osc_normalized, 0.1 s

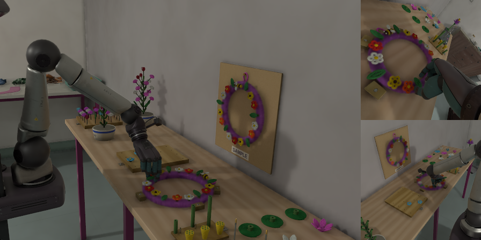R 415 -218 41, 0 0 -100, 14 -99 0, 16, tips 15 25 124, 15 69 125, 6 43 74, -10 41 66, -22 39 59. Base. Camera -92 -1206 557, 51 82 -26, 85 -52 3

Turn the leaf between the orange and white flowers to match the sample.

[0.005, -0.009, 0.003, 0.000, 0.000, -0.028, 0.67, 0.000, 0.000, 0.000, 0.000, 0.000, 0.000, 0.000, 0.000, 0.000, 0.000, 0.000, 0.000, 0.000, 0.000, 0.000, 0.000, 0.000, 0.000]
